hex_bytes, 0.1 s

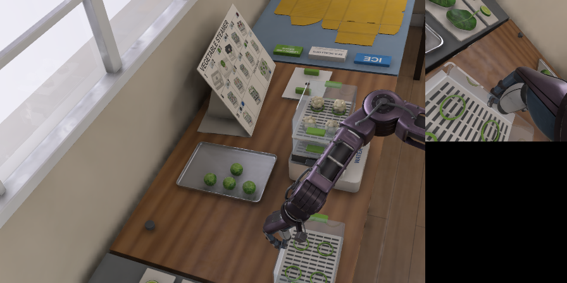R 46 998 681, 17 98 -6, -92 18 36, 0, tips 13 33 104, 20 43 106, 6 44 104, -8 34 52, -17 33 47. Base. Camera 1057, -9 67 73, 99 13 0

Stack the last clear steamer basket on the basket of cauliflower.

8037D8743800800800FF58008008008008008008047F27FD800800800800800800800800800
